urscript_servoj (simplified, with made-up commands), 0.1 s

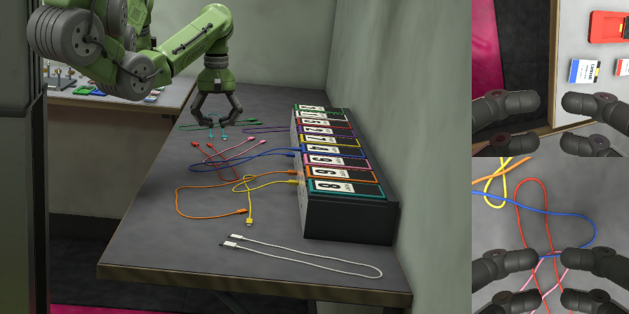R joints -47 -24 71 67 119 145 -10, 350 77 113, 7 -1 -100, -100 2 -7, 15, tips 18 -16 131, 18 15 130, -18 15 130, -18 -15 131. L joints 81 -27 74 65 147 107 -34, 158 662 127, 8 40 -92, 15 90 40, 15, tips 18 15 130, 18 -16 131, -18 -16 130, -18 16 130. Torso joints 746. Base. Camera 190 -1385 523, 14 94 -31, 99 -12 8
right: servoj([-0.8266, -0.4218, 1.2455, 1.1615, 2.0761, 2.5275, -0.1793])
right: rq_move(224)
right: set_thumb([0.018, -0.016, 0.131])
right: set_index([0.018, 0.015, 0.130])
right: set_middle([-0.018, 0.015, 0.130])
right: set_ring([-0.018, -0.015, 0.131])
left: servoj([1.4116, -0.4686, 1.2927, 1.1293, 2.5611, 1.8639, -0.6018])
left: rq_move(225)
left: set_thumb([0.018, 0.015, 0.130])
left: set_index([0.018, -0.016, 0.131])
left: set_middle([-0.018, -0.016, 0.130])
left: set_ring([-0.018, 0.016, 0.130])
set_torso([0.746])
set_base([0.000, 0.000, 0.0000])

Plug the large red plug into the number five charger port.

right: servoj([-0.9093, -0.2616, 1.0993, 1.1005, 2.1611, 2.4469, -0.1098])
right: rq_move(223)
right: set_thumb([0.018, -0.016, 0.130])
right: set_index([0.018, 0.016, 0.131])
right: set_middle([-0.018, 0.016, 0.131])
left: servoj([1.4083, -0.4703, 1.2919, 1.1310, 2.5571, 1.8616, -0.5967])
left: set_index([0.018, -0.016, 0.130])
set_base([0.000, 0.000, 0.0001])
